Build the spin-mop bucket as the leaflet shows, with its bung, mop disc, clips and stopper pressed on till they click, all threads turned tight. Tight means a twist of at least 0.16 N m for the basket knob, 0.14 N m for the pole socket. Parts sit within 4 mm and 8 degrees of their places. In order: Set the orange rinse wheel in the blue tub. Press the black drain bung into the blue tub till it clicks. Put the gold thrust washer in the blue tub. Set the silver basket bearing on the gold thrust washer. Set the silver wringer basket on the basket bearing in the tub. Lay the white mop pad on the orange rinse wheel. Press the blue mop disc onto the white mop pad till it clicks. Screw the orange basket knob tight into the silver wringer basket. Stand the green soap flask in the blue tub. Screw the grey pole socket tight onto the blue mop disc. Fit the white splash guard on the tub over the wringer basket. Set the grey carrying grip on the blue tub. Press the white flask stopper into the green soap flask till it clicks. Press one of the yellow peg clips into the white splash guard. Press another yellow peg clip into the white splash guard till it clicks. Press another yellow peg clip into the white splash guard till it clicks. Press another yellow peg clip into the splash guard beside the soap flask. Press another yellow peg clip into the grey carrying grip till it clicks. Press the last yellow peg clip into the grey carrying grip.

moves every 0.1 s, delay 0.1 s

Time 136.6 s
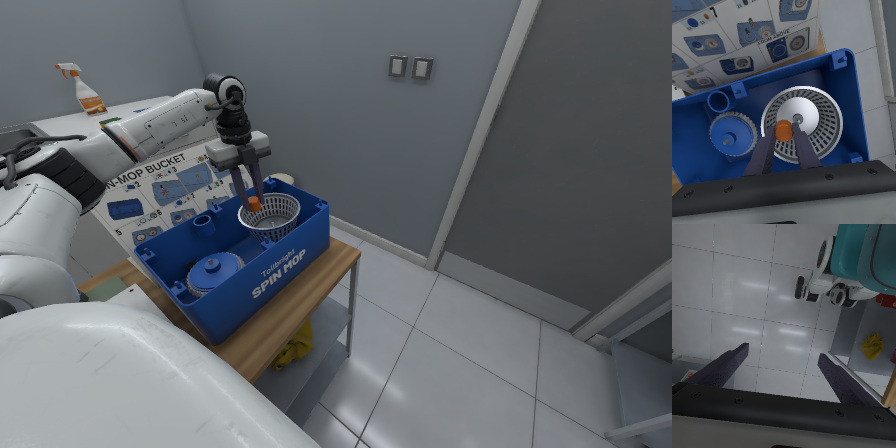C540 R595563233500600500417500556128e620523168 L451598384499600500569501573030e407544324 E534540

L513523506501496499500
L506517503501497500500
L502511501
hold
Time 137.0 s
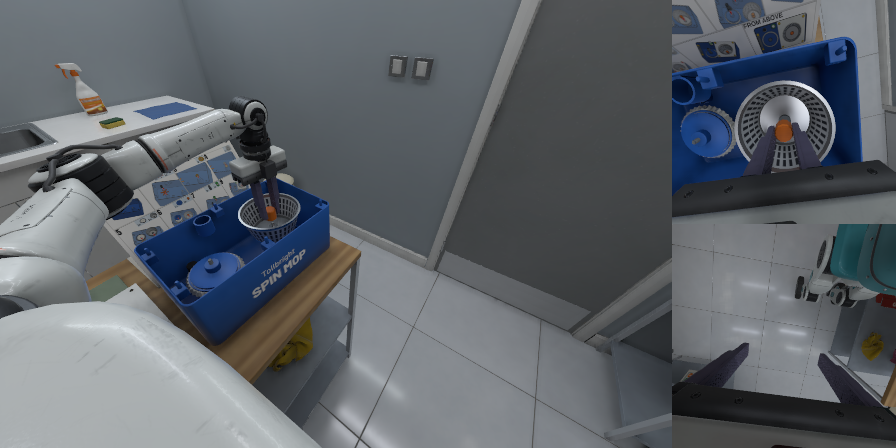C540 R595563233500600500417500556128e620523168 L455606385500600500565500576030e410547325 E534540

hold
hold
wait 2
L500501500
L500504500
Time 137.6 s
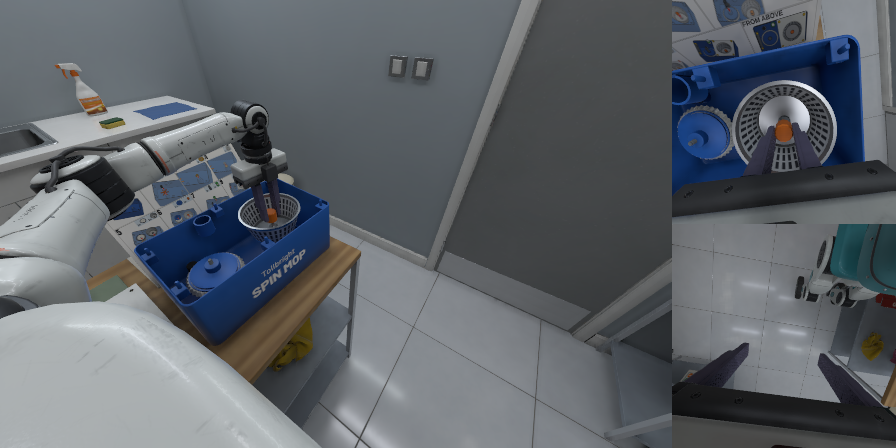C540 R595563233500600500417500556128e620524168 L454606385500600500565500576030e410547325 E534540

L500506501500500499500
L501506501
L500505500
L500505499
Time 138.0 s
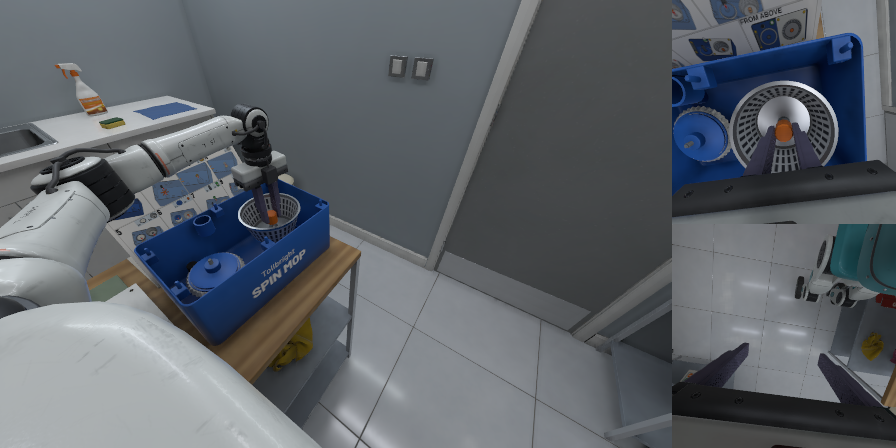C540 R595563233500600500417500556128e620524168 L455609386501600500565499576030e410547325 E534540

L500506500
L500506500
L500505500
L500504500
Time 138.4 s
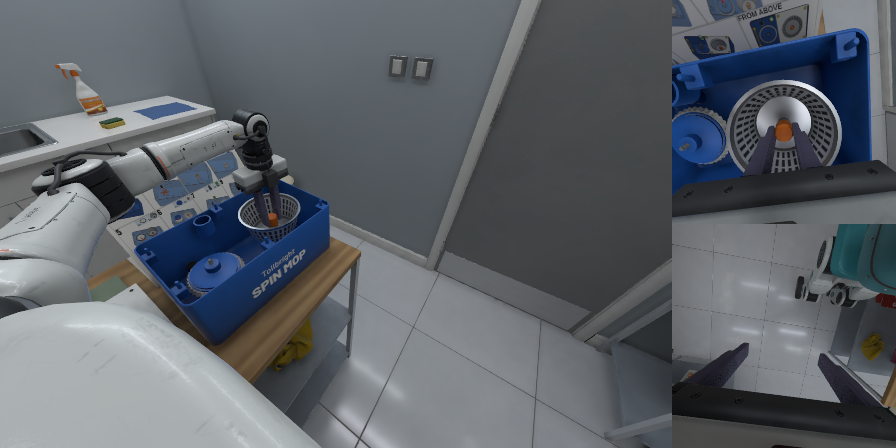C540 R595563233500600500417500556128e620524168 L455611386501600500565499576030e410548325 E534540

hold
hold
L500502500500508500500
L500502500500518500500
